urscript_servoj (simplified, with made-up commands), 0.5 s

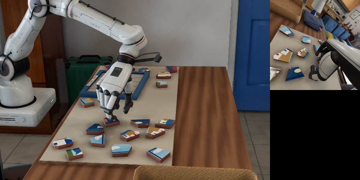R joints 20 30 80 -65 93 78, 608 -329 68, -2 2 -100, -43 -90 -1, 32, tips 23 30 158, 23 103 160, 9 62 106, -14 57 94, -31 55 85. Torso joints 385. Base. Camera 847 -1635 697, -13 92 -37, 99 12 -3
servoj([0.3410, 0.5268, 1.3945, -1.1279, 1.6221, 1.3682])
rq_move(196)
set_thumb([0.023, 0.030, 0.158])
set_index([0.023, 0.103, 0.160])
set_middle([0.009, 0.062, 0.106])
set_ring([-0.014, 0.057, 0.094])
set_little([-0.031, 0.055, 0.085])
set_torso([0.385])
set_base([0.000, 0.000, 0.0000])

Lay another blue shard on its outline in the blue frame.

servoj([0.5464, 0.5801, 1.3529, -0.9835, 1.1069, 1.0673])
set_thumb([0.023, 0.030, 0.157])
set_index([0.023, 0.103, 0.159])
set_little([-0.030, 0.055, 0.085])
